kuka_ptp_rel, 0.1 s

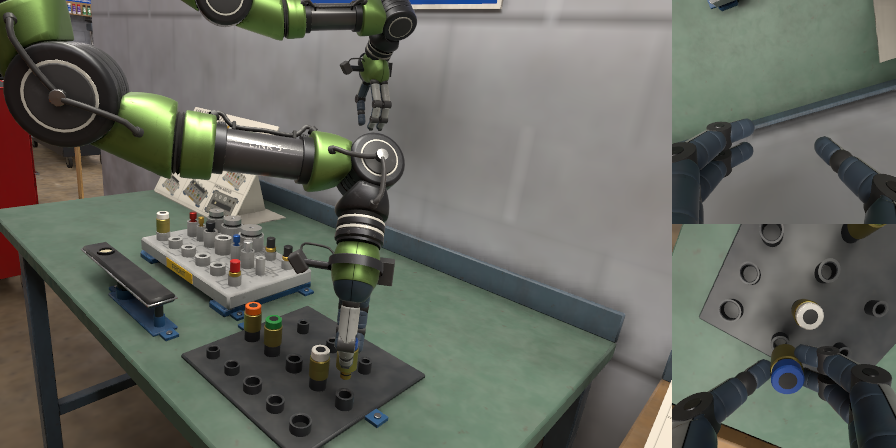R joints -1 21 64 -36 -98 -69, 569 -272 86, 2 3 -100, 35 94 3, 18, tips 0 -18 144, 12 18 146, -12 18 146. L joints 1 54 43 -40 -101 -88, 744 301 312, 0 0 -100, -17 99 0, 53, tips 0 36 146, 12 -34 147, -12 -34 147. Torso joints 837. Base. Camera 400 -798 440, 24 92 -32, 97 -22 9

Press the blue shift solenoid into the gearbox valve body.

R: PTP_REL {A1 -1.63, A2 -1.30, A3 3.33, A4 -0.63, A5 -0.32, A6 -2.90}
R: GRIP(3.2)
R: SET_thumb({thumb_x 0.0, thumb_y 2.0, thumb_z -1.0})
R: SET_index({index_x 0.0, index_y -1.5, index_z -1.0})
R: SET_middle({middle_x 0.0, middle_y -1.5, middle_z -1.0})
L: PTP_REL {A1 -0.01, A2 0.07, A3 -0.14, A4 0.00, A5 0.05, A6 0.05}
L: GRIP(53.6)
